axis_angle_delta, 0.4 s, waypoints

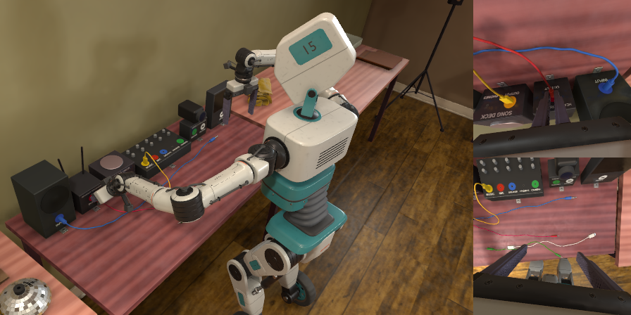R 372 25 291, 0 -1 -100, -4 -100 1, 128. L 496 617 71, 68 14 -72, -20 98 0, 10. Base. Camera -584 1074 1180, 52 -59 -61, -68 -72 11

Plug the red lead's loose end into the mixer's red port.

right position: -0.1 -0.3 -4.0; rotation: -0.36 -0.13 -0.93 14.8; gripper: 9.2
left position: 0.1 0.0 -0.1; rotation: -0.21 0.98 0.00 0.2; gripper: 2.6
